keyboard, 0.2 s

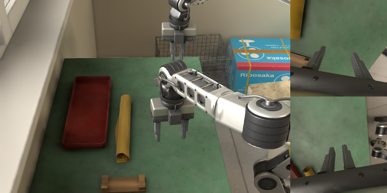R 111 739 1184, 0 100 0, 100 0 -1, 18. L 70 773 822, 0 100 0, 99 0 15, 62. Base. Camera 1631, 0 61 79, 100 0 0

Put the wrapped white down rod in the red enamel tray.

B 17 0 -1.2
